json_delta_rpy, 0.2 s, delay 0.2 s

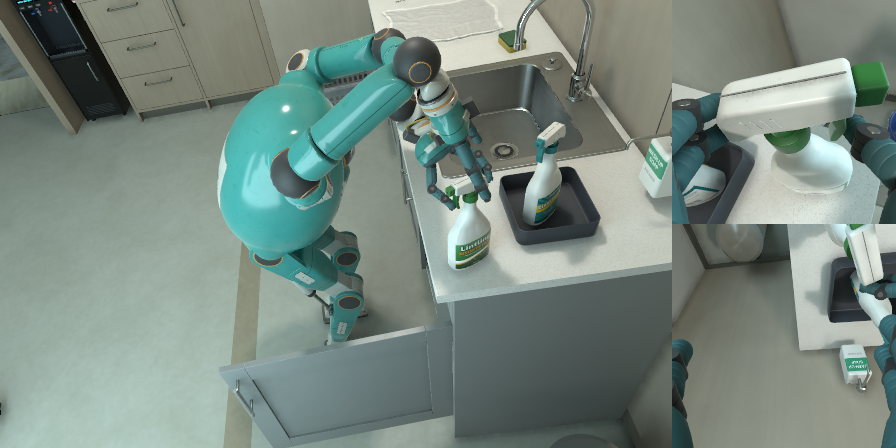R 410 -497 1296, 40 -6 -92, 8 100 -3, 126, tips 0 -75 146, 12 74 147, -12 74 147. L 420 -400 1141, 48 -68 -55, -88 -37 -30, 77, tips 0 49 146, 12 -46 147, -12 -45 147. Camera 225 -1185 1933, -8 68 -73, 98 -6 -17

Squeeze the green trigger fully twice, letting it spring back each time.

{"left": {"grip": 0.44, "thumb": {"thumb_x": 0.0, "thumb_y": -2.4, "thumb_z": -0.2}, "index": {"index_x": 0.0, "index_y": 1.7, "index_z": -0.2}, "middle": {"middle_x": 0.0, "middle_y": 1.2, "middle_z": -0.2}}}
